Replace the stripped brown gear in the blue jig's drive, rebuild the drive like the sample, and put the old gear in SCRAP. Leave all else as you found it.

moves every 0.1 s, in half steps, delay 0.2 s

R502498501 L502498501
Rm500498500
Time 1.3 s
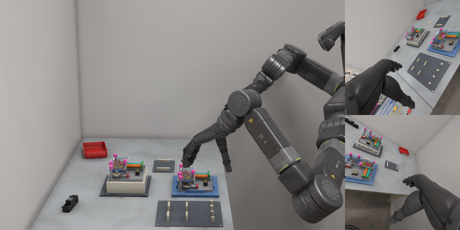C516 R565642739500600500411500545096t515488623i521606624m504606625r487607622l472604602e619598801 L527642625500600500589500455096t515512623i521394624m504394625r487393622l472396602e592646575

Ri498500500m500481499r500489501l500498501
Ri496500500m500456485r500458494l502476507
Ri495500500m502444462r502436467l506446496
Rm502458456r503448447l507438468
Ri498500500m502482468r502476456l504462454
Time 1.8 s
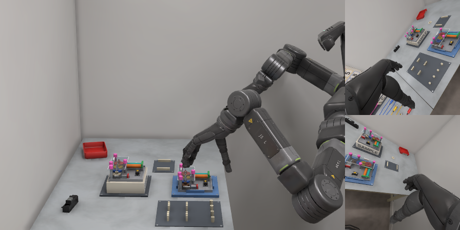C516 R565642739500600500411500545086t515488623i518605624m504573618r487578620l473590608e619598801 L527643625500600500589500455096t515512623i521394624m504394625r487393622l472396602e592646575

Rm501496486l502488462 L504496502
Rm500499494l500500484
Rm500500496r500501495l501500495
Rm500500497r500500498 Lt507496501i500497499m500499500
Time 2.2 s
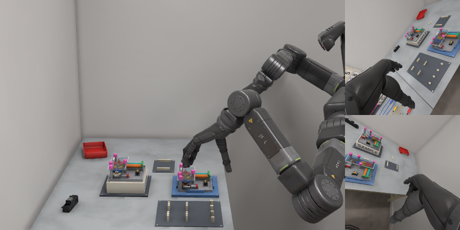C516 R565642739500600500411500545072t515488623i516605624m506544578r490540571l478539563e619598801 L527642625500600500589500455096t515512623i521394624m504394625r487393622l472396602e592646575

Rr500500498 Lt537473501i501491496m500491499r500496499
Rr500500498l500500499 Lt558443487i503475486m500478495r499487495l497496497
Rr500500498 Lt551418467i505470479m500461483r496472485l494491493
Lt511412453i505470475m500464479r495469480l490484486
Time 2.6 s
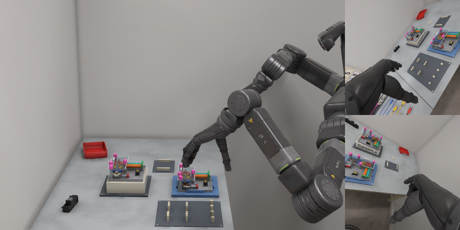C516 R565642739500600500411500545072t515488623i516605624m506544575r490540568l479539560e619598801 L527642625500600500589500455095t538499625i522390622m504388625r487391621l472396602e592646575

Lt486437463i503484485l491484485
Lt480467480i501495495m501491491r499491492l494492492
Lt489490495i499501501m500499499
Lt495506506i493525519m500526518r500509508l499501500
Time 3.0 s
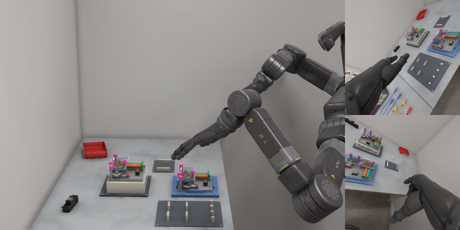C516 R565642739500600500411500545072t515488623i516605624m506544575r490540566l479539559e619598801 L527642625500600500589500455034t566404578i526359601m504349604r483358601l462382591e592646575

Lt492521512i491557526m499573520r502553520l502523512
Lt482535511i493579519m501600485r506592498l510561505
Lt471544500i497562506m502578455r507587459l515575476
Lt473536494m502537456r504549450l512552456
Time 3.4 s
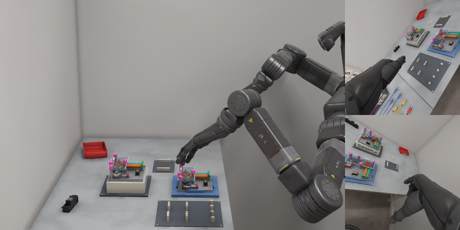C516 R565642739500600500411500545072t515488623i516605624m506544575r490540566l479539559e619598801 L527642625500600500589500455000t554411586i518400626m503398626r484390619l463395601e592646575

Lt482524493m501507480r502512468
Lt490512497i500503499m501502493l503502487
Lt495503497i500503499m500500495r500500494l501500495
R504494500 L503492499t497502499i500505498
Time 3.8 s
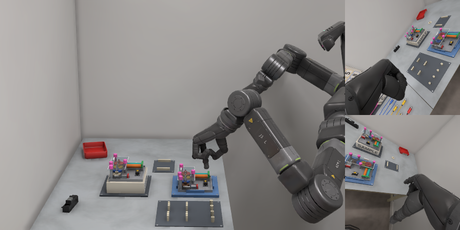C516 R565642739500600500411500545072t515488623i516605624m506544575r490540566l479539559e619598801 L527642625500600500589500455000t525453582i517446626m506456579r490460571l477461563e592646575

R504482500e502488496 L504482500e499494502
R504468500501500503500e507476495 L504470500501500503500i501503499e499482502
R504456500e510466494 L504458500i501503499e499470502
R506450501e511460492 L504450500e500458500
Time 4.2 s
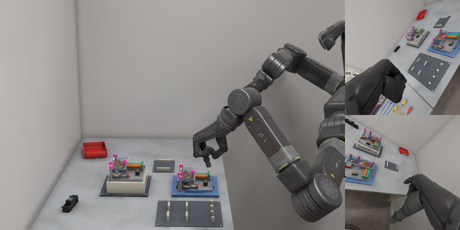C516 R565640739500600500411500545072t515488623i516605624m506544575r490540566l479539559e619598801 L528640625500600500589500455000t521455581i517452624m506456574r490460566l478461560e591645576

R504442500e514450491 L504440500e500444500
R504446502e514450491 L504444502e504442497
R502452501e514454491 L504450502e506448497
R501458503e511456492 L502456501e506454497
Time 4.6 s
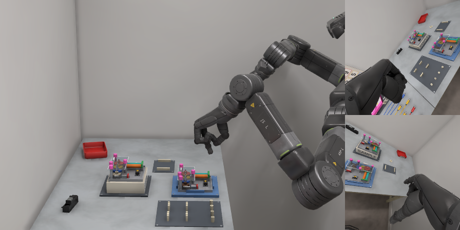C516 R566629739499600501411499545072t515488623i516605624m506544575r490540566l479539559e622589800 L528630624499600501589501455000t521456581i518454623m506456574r490460566l478461559e591637576

R502456501e511456492 L502456501e505454498
R502458501e510458494 L502458501e505454498
R502456501e508458493 L501454503e505452498
R501456503e508454493 L501454503e505450498
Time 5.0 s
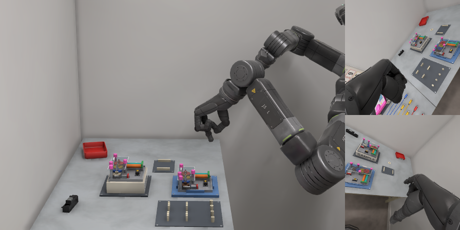C516 R566621739499600501411499545072t515488623i516605624m506544575r490540566l479539559e625580798 L528621624499600501589501455000t521456581i518454623m506456574r490460566l478461559e592627575

R501454503e508452493 L501452503e505448498
R501450503e508450493 L502450501e505446498
R502450501e508450493 L502448501e504446497
R501456503e506456494 L501454503e503454499
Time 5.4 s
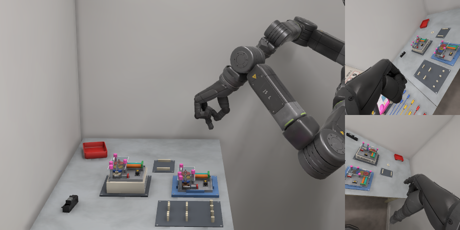C516 R566612739499600501411499545072t515488623i516605624m506544575r490540566l479539559e627571797 L528613625499600501589501455000t521456581i518454623m506456574r490460566l478461559e593616574

R501458503e505458496 L501456503e500456500
R501458503e503460495 L499458502500500500500e502458501
R501456503498500499500e503456495 L501456503e500456500
R501458503e503458495 L501456503e499458502
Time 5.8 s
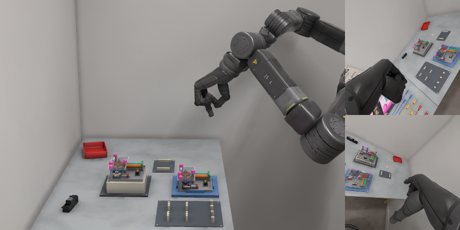C516 R566604739499600501411499545072t515488623i516605624m506544575r490540566l479539559e628562797 L528605625499600501589501455000t521456581i518454623m506456574r490460566l478461559e594606574

R501462503e500462496 L501462503e498466504
R502474501e497468496 L501472503e499478506
R502486501500500500500 L501486503498500499500e495492509
Le498500504
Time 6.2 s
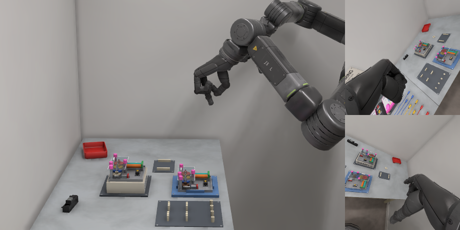C516 R566595739500600500411500545072t515488623i516605624m506544575r490540566l479539559e629554796 L528596625500600501589501455000t521456581i518454623m506456574r490460566l478461559e594598574

hold
hold
hold
hold
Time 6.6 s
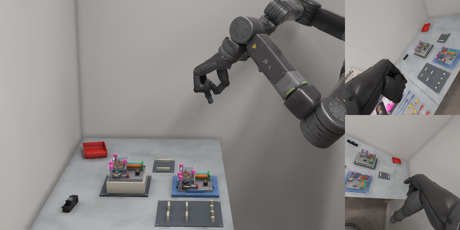C516 R565595739500600500411500545072t515488623i516605624m506544575r490540566l479539559e629552796 L527595625500600500589500455000t521456581i518454623m506456574r490460566l478461559e594597575

B501500501
B507501509
B517504521
B528507535
B538510547
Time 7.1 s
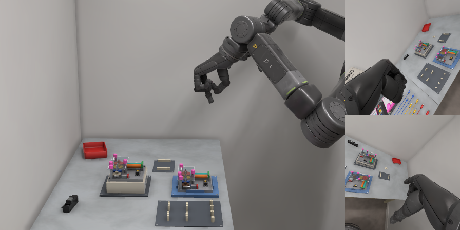C516 R565594738500600500410500544072t515488623i516605624m506544575r490540566l479539559e628552796 L528595624500600500590500456000t521456581i518454623m506456574r490460566l478461559e594597575

B546512558
B553514567
B558516573
B560517576
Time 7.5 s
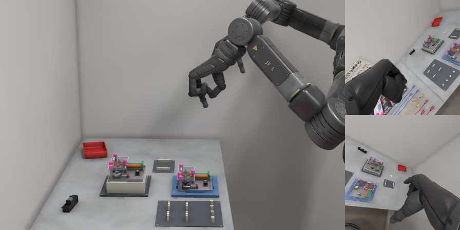C516 R544595728500600500405500532072t515488623i516605624m506544575r490540566l479539559e599552793 L522595610500600500595500468000t521456581i518454623m506456574r490460566l478461559e594596569

B560517576
B559516575
B556515570
B550513563
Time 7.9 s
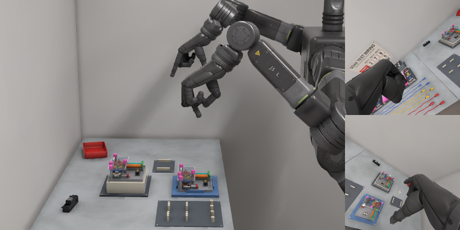C516 R517595709500600500401500513072t515488623i516605624m506544575r490540566l479539559e553552781 L518595588500600500599500486000t521456581i518454623m506456574r490460566l478461559e597597561

B543511554
B534509543
B523506530
B512503516
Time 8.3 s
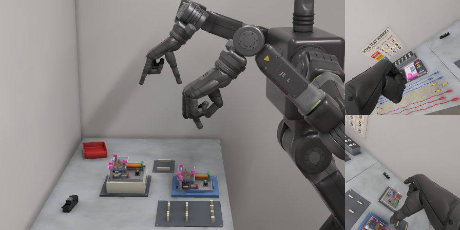C516 R491595680500600500400500492072t515488623i516605624m506544575r490540566l479539559e516552762 L518595563500600500600500508000t521456581i518454623m506456574r490460566l478461559e601597555

hold
hold
hold
hold
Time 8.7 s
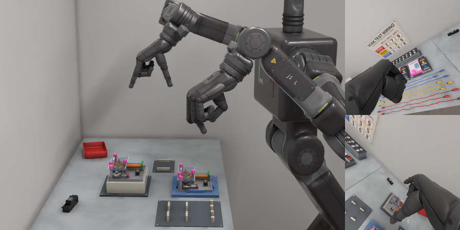C516 R486595672500600500401500486072t515488623i516605624m506544575r490540566l479539559e506551756 L519595556500600500599500514000t521456581i518454623m506456574r490460566l478461559e602597553

hold
hold
hold
hold
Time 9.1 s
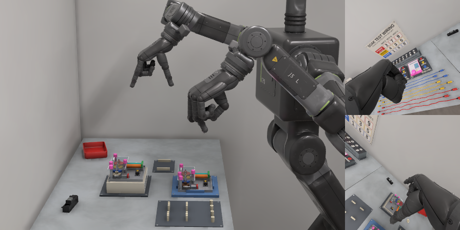C516 R486595672500600500401500486072t515488623i516605624m506544575r490540566l479539559e506552755 L520595557500600500599500514000t521456581i518454623m506456574r490460566l478461559e602596553

hold
R504500502
R505504498496500495500
R515514492490500488500
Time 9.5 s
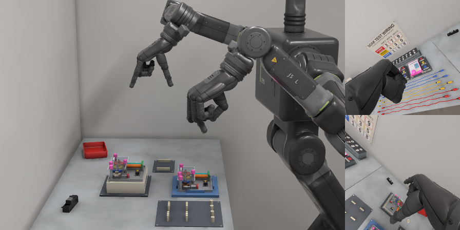C516 R486595672500600500401500486072t515488623i516605624m506544575r490540566l479539559e506552756 L520595557500600500599500514000t521456581i518454623m506456574r490460566l478461559e602596553

R527524487482502479500e495520509
R539536482476504469500e495524513
R552540475468506458500e493536517
R565540471462510448500e492548523
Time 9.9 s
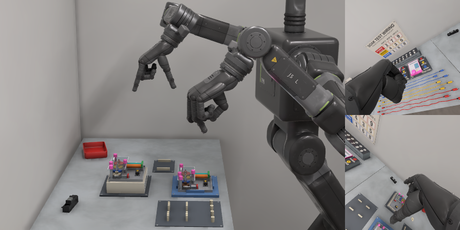C516 R489597670507600494401507486072t515488623i516605624m506544575r490540566l479539559e506554756 L519595556500600500599500514000t521456581i518454623m506456574r490460566l478461559e602596553

R579534467456514438500e494554524
R588526465452520427500e497562532
R596510465450528415500e499568536
R595492466449534403500e504578540
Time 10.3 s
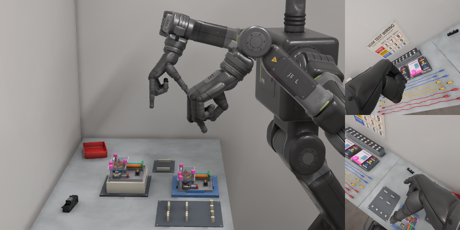C516 R502605663538587469407535487072t515488623i516605624m506544575r490540566l479539559e504563761 L519595556500600500599500514000t521456581i518454623m506456574r490460566l478461559e602596553

R586472471451540392500e510580546
R569454477453546383500e516582547
R544438485457552371500e523582551
R514434496464556363500e530584554
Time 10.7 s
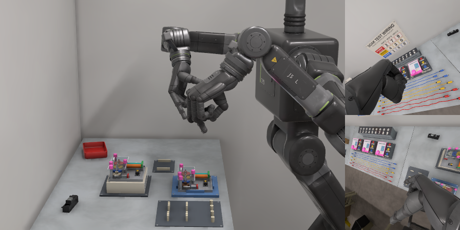C516 R522603654567536435442580485072t515488623i516606624m506544575r490540566l479539559e505577769 L520595556500600500599500514000t521456581i518454623m506456574r490460566l478461559e602597553

R482438509468558354500e538586552
R452452522473558350500e546582554
R428476537478558346500e552578555
R410506550480556345500e557570555
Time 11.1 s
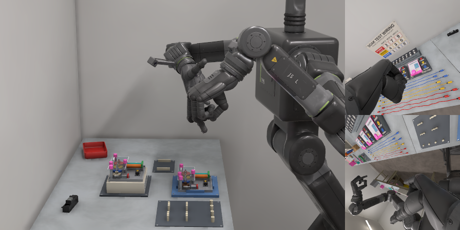C516 R525588651534464413519593469072t515488623i516606624m506544575r490540566l479539559e511592779 L520595556500600500599500514000t521456581i518454623m506456574r490460566l478461559e602596553

R404540562481556343500
R405574572485558345500
R419604580486556350500
R442626585490554357500
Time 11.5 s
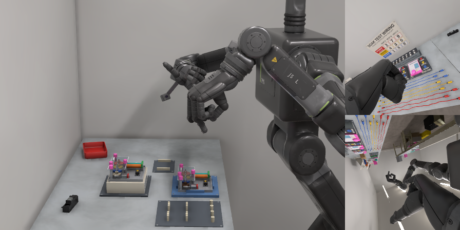C516 R505588660452460422573532439072t515488623i516606624m506544575r490540566l479539559e521606790 L520595557500600500599500514000t521456581i518454623m506456574r490460566l478461559e602597553

R468644591491556362500
R493648594496556371500
R518648593500556380500
R539636589502552393500
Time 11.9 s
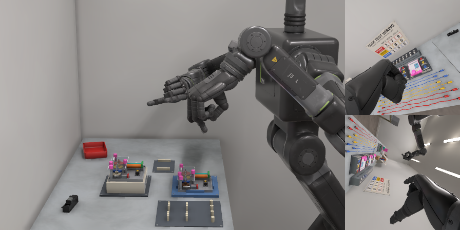C516 R492613678418527450540464416072t515488623i516606624m506544575r490540566l479539559e534613799 L520595557500600500599500514000t521456581i518454623m506456574r490460566l478461559e602597553

R555624584506550404500
R563606578508544416500
R567586570511540429500e536496521
R567570562510534438500e534498518
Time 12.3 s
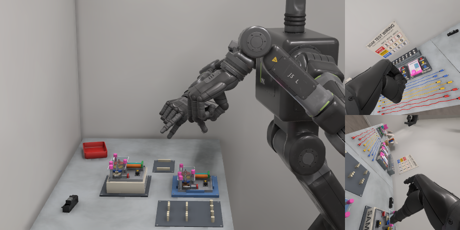C516 R500644696447582476475458413072t515488623i516606624m506544575r490540566l479539559e545615806 L520595557500600500599500514000t521456581i518454623m506456574r490460566l478461559e602597553

R560554550511528449500
R547540539509522462500
R533524527507514474500
R518514517506508485500
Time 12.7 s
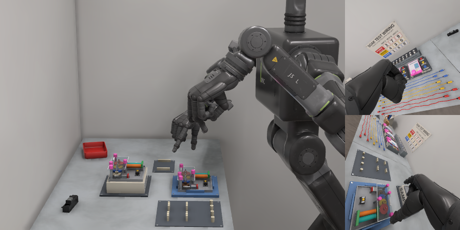C516 R514659709484598491441483421072t515488623i516606624m506544575r490540566l479539559e552614810 L520595557500600500599500514000t521456581i518454623m506456574r490460566l478461559e602597553

R507504508
hold
hold
hold
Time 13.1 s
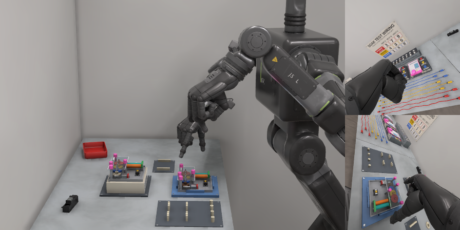C516 R520663713495600495434493425072t515488623i516606624m506544575r490540566l479539559e553613811 L520595557500600500599500514000t521456581i518454623m506456574r490460566l478461559e602597553

hold
R497500501
R496498503
hold
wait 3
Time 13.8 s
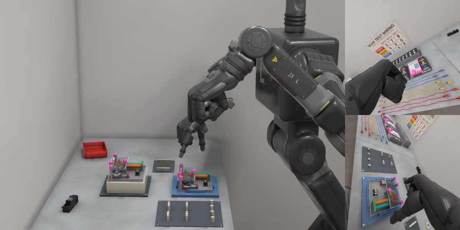C516 R519663713495600495434493425072t515488623i516606624m506544575r490540566l479539559e553613811 L520595557500600500599500514000t521456581i518454623m506456574r490460566l478461559e602597553

Le507492499
Le513484498
Le515478497
Rt500505501i500496501 L499500511
R498500499498498499500t500510501i500490501 L499500527500504504500e511502501
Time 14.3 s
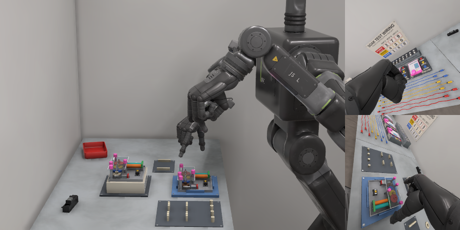C516 R519663713495600495434493425072t515488623i516606624m506544575r490540566l479539559e553613811 L520595557500600500599500514000t521456581i518454623m506456574r490460566l478461559e603595553

Rt500511501i500489501 L495504552501508507500e503514504
R499502497500496500500t500511500i499487497 L489514580500510509500e503518504
R499504497500494500500t500511495i499487489 L481524601499510511500e491522504
R497504496500494500500t500512488i501486483 L475536607499512511500
